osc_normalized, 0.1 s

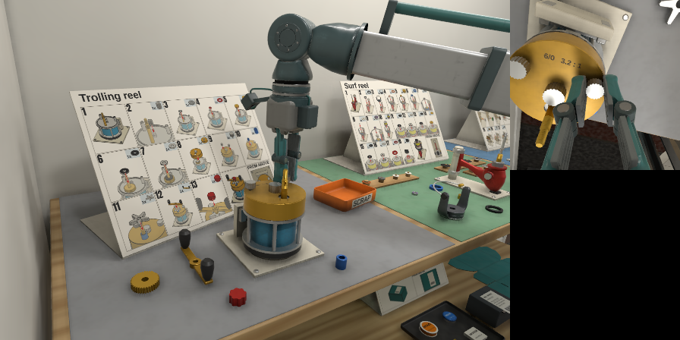R 501 -581 133, 0 0 -100, -94 -35 0, 16. Base. Camera 846 -104 336, -48 -82 -32, -87 50 3

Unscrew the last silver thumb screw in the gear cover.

[0.000, 0.000, 0.000, 0.000, 0.000, 0.000, 0.80, 0.000, 0.000, 0.000]
